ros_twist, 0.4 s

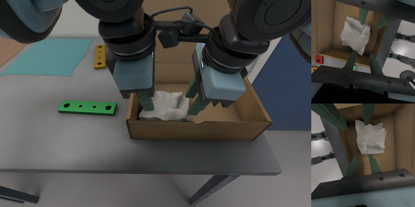R 434 -79 99, 14 16 -98, 99 0 15, 33. L 436 14 114, 12 -14 -98, -99 2 -12, 37. Base. Head 0 50. Camera 221 0 346, 64 0 -77, 0 -100 0

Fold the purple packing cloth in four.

right_twist: {linear: {x: 0.022, y: -0.024, z: 0.091}, angular: {x: -0.16, y: 0.21, z: -0.02}}
right_gripper: {position: 0.047}
left_twist: {linear: {x: 0.027, y: 0.104, z: 0.065}, angular: {x: 0.16, y: 0.18, z: 0.02}}
left_gripper: {position: 0.049}
cmd_vel: {linear: {x: 0.000, y: 0.000}, angular: {z: 0.000}}
head: {pan: 0.00, tilt: 0.00}
